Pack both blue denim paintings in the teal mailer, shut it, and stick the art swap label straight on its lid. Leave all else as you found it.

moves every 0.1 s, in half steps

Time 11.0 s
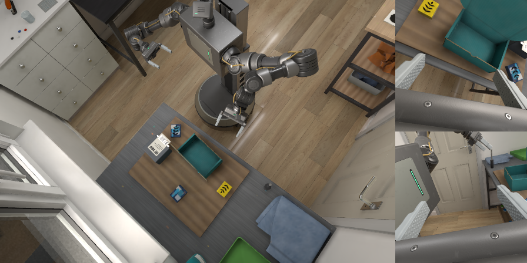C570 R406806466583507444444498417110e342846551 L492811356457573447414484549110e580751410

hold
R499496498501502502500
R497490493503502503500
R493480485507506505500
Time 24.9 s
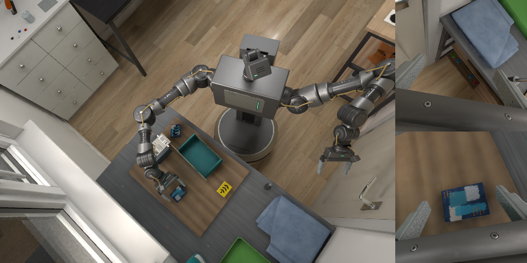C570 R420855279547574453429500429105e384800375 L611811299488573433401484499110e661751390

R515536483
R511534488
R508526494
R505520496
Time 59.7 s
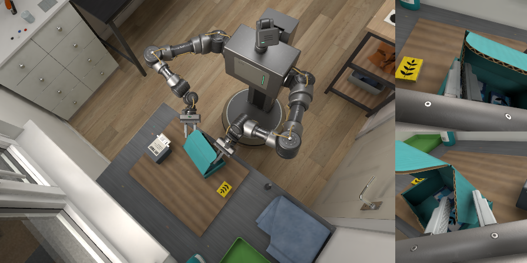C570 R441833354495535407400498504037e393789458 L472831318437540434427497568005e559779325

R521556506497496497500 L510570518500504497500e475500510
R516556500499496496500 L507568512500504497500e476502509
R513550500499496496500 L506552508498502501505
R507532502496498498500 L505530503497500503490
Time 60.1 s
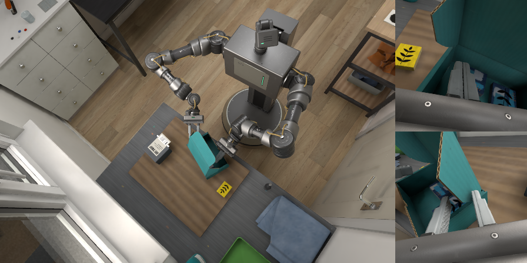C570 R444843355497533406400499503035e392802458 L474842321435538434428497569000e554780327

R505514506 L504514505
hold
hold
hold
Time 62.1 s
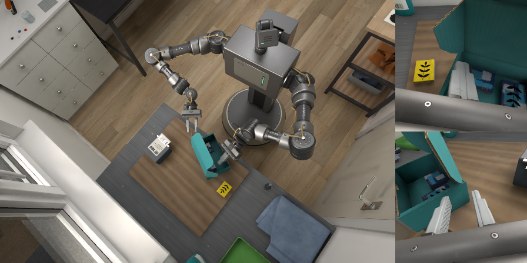C570 R440844367498535406400498501035e389805471 L480831316433547442444519581000e573773323

R466480531513500507500 L514458470490532478500
R465474523515500509500 L513460471492534481534
R469464515515500509500e509410511 L512464470496534483500
R478458508516500507500 L509466472499536483500
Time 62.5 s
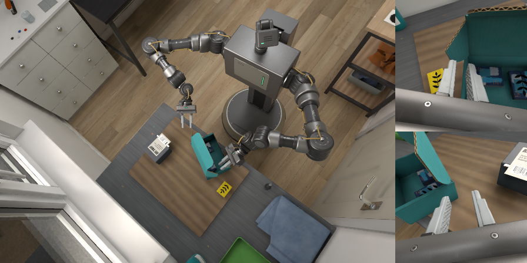C570 R433838371496544410400492500035e389790476 L482824310429554456467529590025e589773322

R488452504515500506500 L507470474503536485500
R495450504513500507500 L504476476504536486500
R504448505511500507500 L502480477506536485500e517492505
R511450504511500507500 L499486480509536485500e501488504
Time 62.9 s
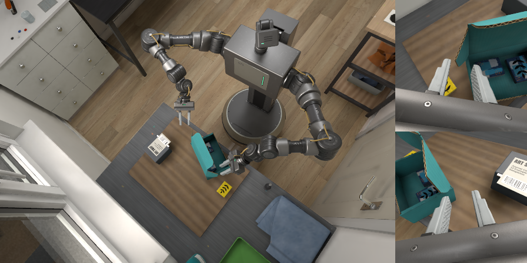C570 R433828372494551414401488499035e393773475 L483819305426563477494528596034e596773322

R517452502511500507500 L498488478511536486500
R523456500509500505500 L496492480511534486500
R530466496508500504500 L496494483510532487500
R535476492508500504500 L496494485510530487500
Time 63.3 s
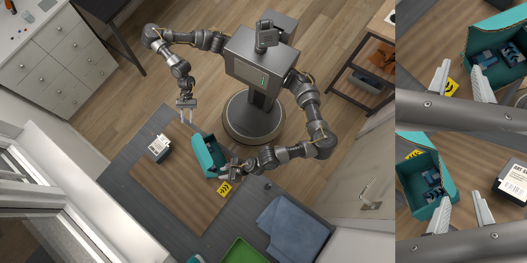C570 R438820372493556418401485498035e400760471 L482817301430571499519520596034e592771323

R534488491507500502500 L496494488510526490500
R530494489504500502500 L498494491508520491500
R521500491 L499498493505514493500
R513500494501500502500 L499498496503508495500
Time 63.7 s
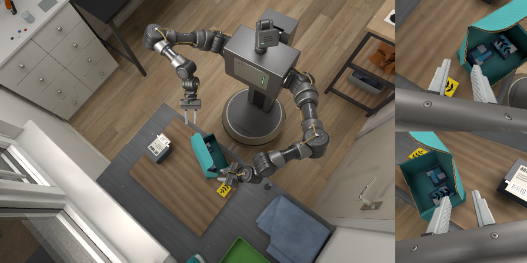C570 R443819370492558419401483498035e405753464 L482816299435575512533514593034e584768324

R506500498
L500498500
hold
hold
hold
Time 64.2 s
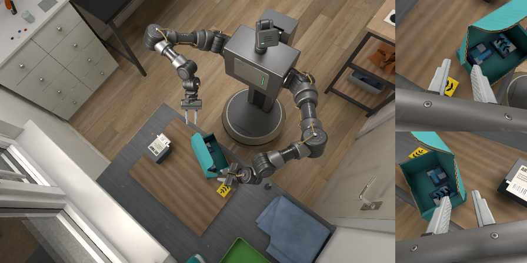C570 R444819369492559419401483498035e406752462 L482816299436576512533513593034e582767325

R501504494500498500500e499500498 L495506504500498500500
R499510486500496500500 L489514506501494502500
R494518474500494500500 L482526510503486500500
R492524465503494500500 L475534510504482502500
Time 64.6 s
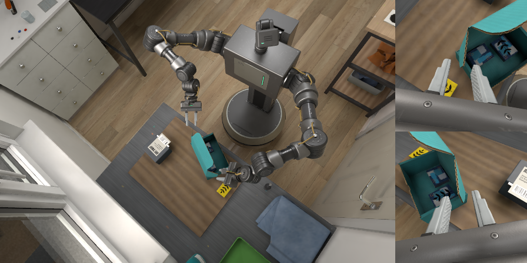C570 R443821367493559419402483495035e405755461 L480819300435575510529512595034e582769324

R494526464502494499500 L472536510503484500500
R496524467500496500500 L475530507501488502500
R500516477 L481522505
R501510486 L490512503
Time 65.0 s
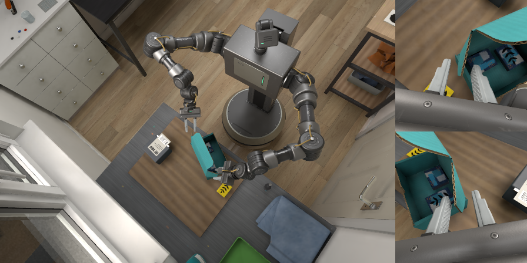C570 R442825360496560420402483492035e403760456 L475825301434575505521511597034e580773322

L496506501
hold
hold
R498500501500500500495 L500498500500500500495
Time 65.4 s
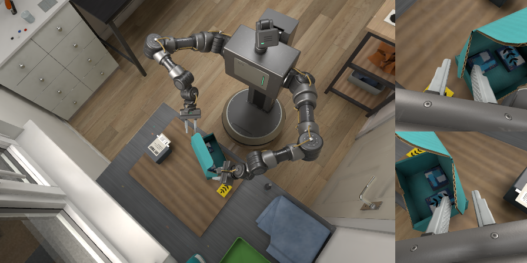C570 R443826359496559420402483493035e403761455 L474826301434575505521511597034e579774322

hold
R500500500500500500495 L500500500500500500495
L501500502500500500495
R500498500500498500495
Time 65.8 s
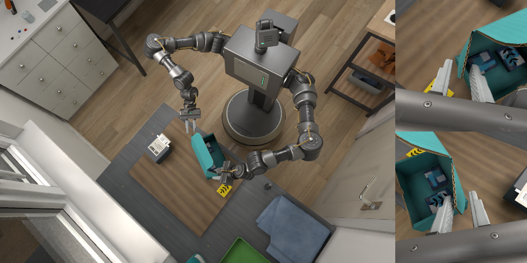C570 R442826359496559420402483493026e403761456 L474826301434575505521511597029e579774322

L500498500500500500495
R500500500500500500495 L500500500500500500495
hold
R503500500500500500495 L500500500500500500495
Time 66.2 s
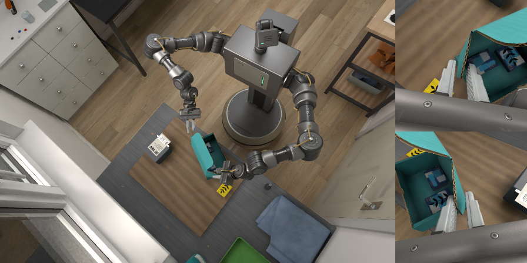C570 R442826359496559420402483492016e403761456 L474826301434575505521511597019e580774322

hold
R500500500500500500497 L500500500500500500495
R498500501
R498500501500500500497 L500500500500500500497
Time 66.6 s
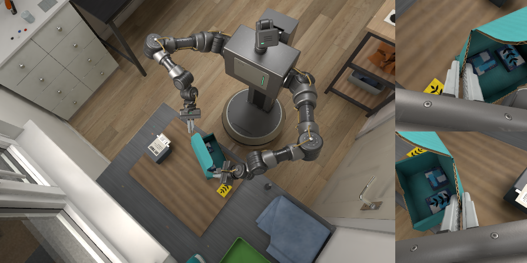C570 R442826359496559420402483492006e403761456 L474826301434575505521511597008e579774322

hold
L500498500500500500497
hold
hold
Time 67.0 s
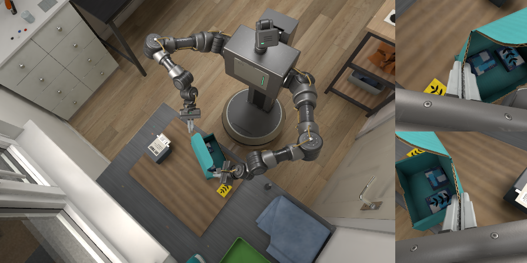C570 R442826359496559420402483492003e403761456 L474826301434575506521511597002e579774322

R500500500500500500504 L500500500500498500504
hold
R496500498500502500500 L500500500502494499500
R491500495499502498500 L498498501502490499500
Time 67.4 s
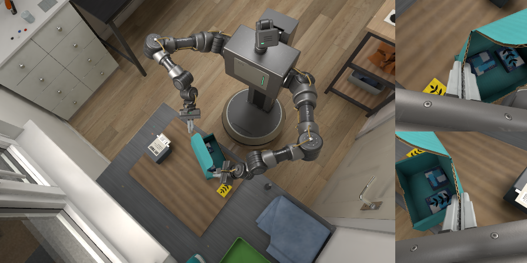C570 R442826359496559420402483492003e403761456 L474826301434575505519511598002e579774322

R480500488497506497500 L495498504503480500500
R472498484493508495500 L494498505503474500500
R466498481495508494500e491514508 L492498506504470499500
R467498478494508492500e491514508 L491496508506466501500
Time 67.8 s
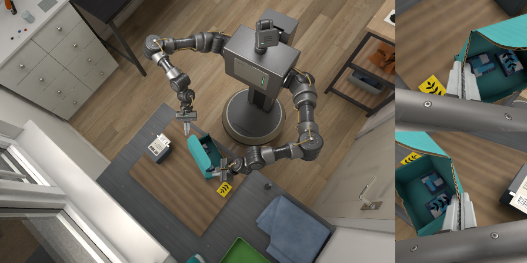C570 R436826355494558419401487498003e401764457 L473825302434575494500508600002e579774322

R465498477492510494500 L491496508506464501500
R465498477492510494500 L489498509506466501500
R467496475494508492500 L488498507507466499500
R467496475495508494500 L488498507507464499500
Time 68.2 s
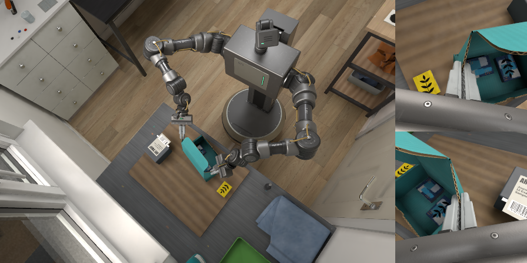C570 R429826350492556417400491504003e400767457 L470825304438576480475505597002e576772324

R469496474495510494500 L486498509504464499500
R470496473495510494500 L486498509504464499500
R471496474493510495500 L486496509503464500500
R471496474493512495500 L488498510504464502500e457478520
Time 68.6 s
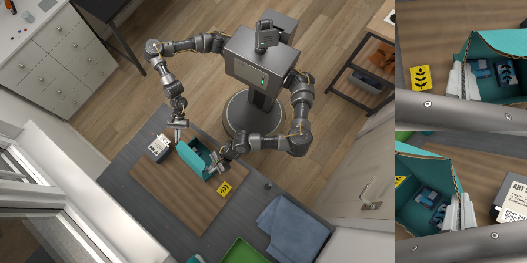C570 R423825345487554417401495512003e400769454 L467824306445576466451503587002e568769326

R474498477495514497500 L488500510503464500500e454480522
R479498481495516497500 L489500512503466500500e451484522
R493500485496524498500 L492500509503470500500
R504500489496532498500 L495500507503474500500
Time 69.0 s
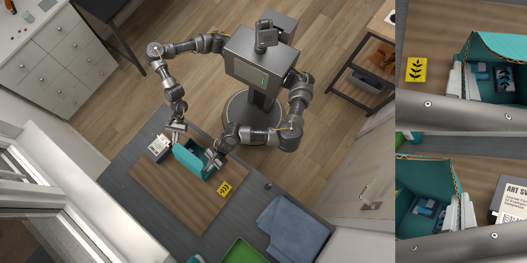C570 R420826341477553418403497525003e402768449 L465824308454577456432502574002e558765331

R512498493497536497500e551466436 L497500505501476502500
R515498496499536498500e559464434 L498500504501478502500
R513498497499536498500e566470429 L497500505501480502500
R510500497499534498500e562478434 L495500507501482502500e475486520
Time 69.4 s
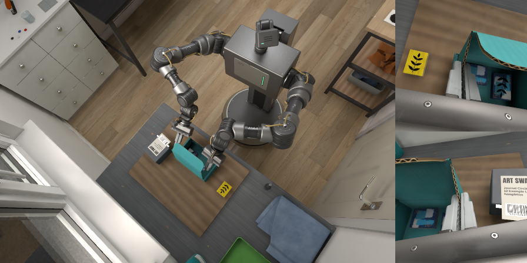C570 R423825340458552426412499548003e413762436 L464825309460577450422500562002e552764334

R506500495499526498500e551484448 L495498504501486502500e480480519
R505500496499518498500 L497498503500490500500
R503498500
hold
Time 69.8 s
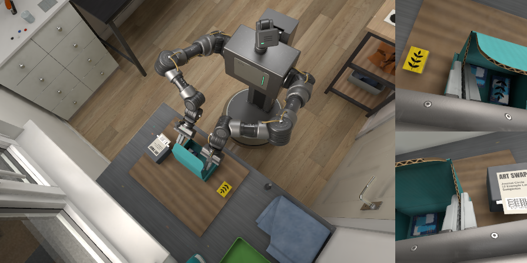C570 R424825340451552430418500557003e421760428 L464824309463577448418500558002e548762337

hold
hold
hold
R500500500500502500511
hold
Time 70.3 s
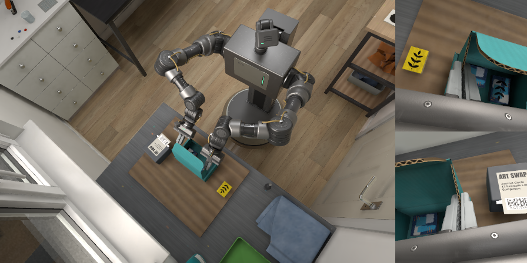C570 R423825340451552430418500558011e421760428 L464824309463577448418500558002e548762337

hold
hold
R504500499498500501507
R506498498
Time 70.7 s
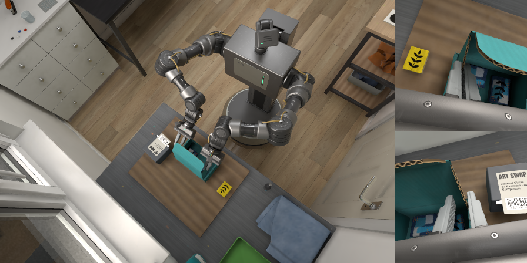C570 R423825340451552430418500558021e421760428 L464824309463577447418500558002e548762337

R511498494 L501500502
R516498487500498500500 L501500502500500503500
R521502491498494501503 L505504506497500503500
R524506501497490503500 L507508512494500505500
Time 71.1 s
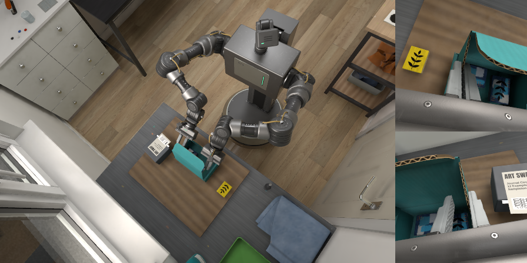C570 R427826338452551429417500556025e423760426 L464825309462575446418500557002e549762337

R524512514494484502500 L512512518491500508500
R522516524493478503500 L515516524488502510500
R520520528493474503504 L516520526486502511500e511502494
R521524526493474503500 L516524526486502511500e503498500
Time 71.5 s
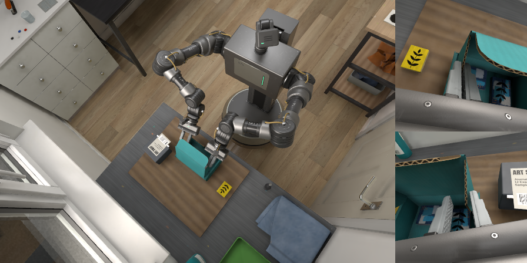C570 R431829342462546420409500543029e417763431 L468828314456566439418498558002e551763335

R522526524491474502500 L516528526488502510500e495498504
R519528520491474502500 L515532524488502510500e488506504
R516530520491474502500 L514536520488500510504e479508506
R516532520491472502500 L512540518489500509500e471500516
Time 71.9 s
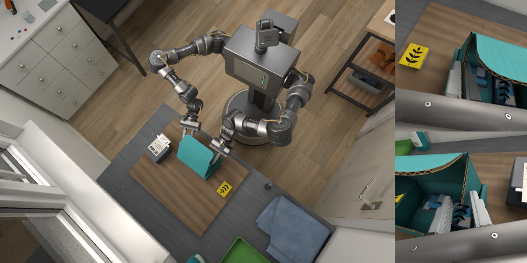C570 R435834347476540412403500526029e405773440 L471833318451554432418497558003e549763336

R512532518491474502500 L510542515488502507500e465504518
R510534515491476502500 L509544514486502509500e457512520
R509534511490480500500 L506544511486500509500e448512524
R506532508490486500500 L505542509489500509500e439508536
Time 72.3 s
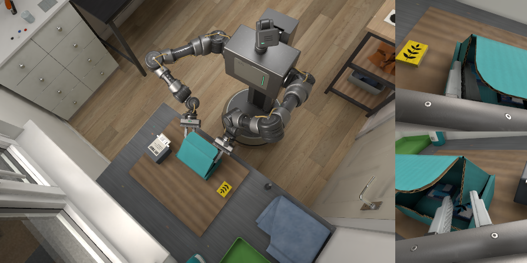C570 R438841350489534407401500512029e395790452 L473840321446543427419497558003e540764341

R505528506492492499500 L502536506492500506500e443508538
R504520505493496501500 L501528504494500502500e457506533
R503512500 L503520503496500501500e471506521
R502506499 Le489502509
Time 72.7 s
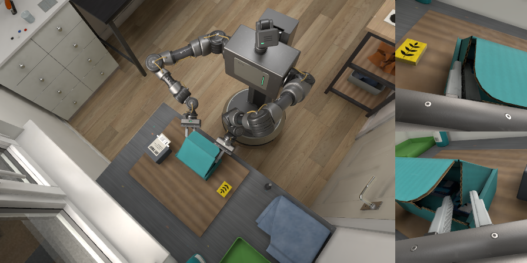C570 R438845351491531405400500510029e393800456 L473844321444536425419497559002e530765348

hold
L500508500505500496500
hold
hold
